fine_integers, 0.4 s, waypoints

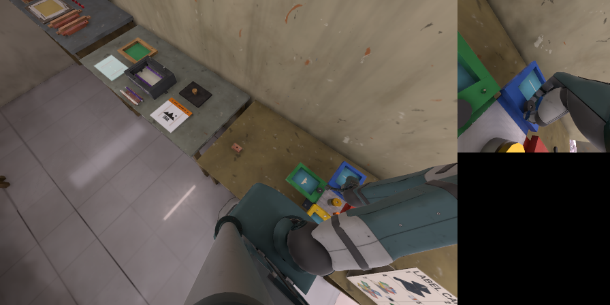R 446 -153 942, 1 -31 -95, 100 2 0, 11, tips 12 28 124, 15 64 125, 6 44 63. Base. Camera -18 210 1725, 27 24 -93, 66 -75 0
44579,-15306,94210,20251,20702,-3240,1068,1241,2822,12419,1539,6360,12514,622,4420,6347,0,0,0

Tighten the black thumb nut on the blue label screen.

44633,-15487,94265,23299,19351,-1837,0,1892,5315,11616,1841,4191,11626,622,4470,6319,-4,0,-1
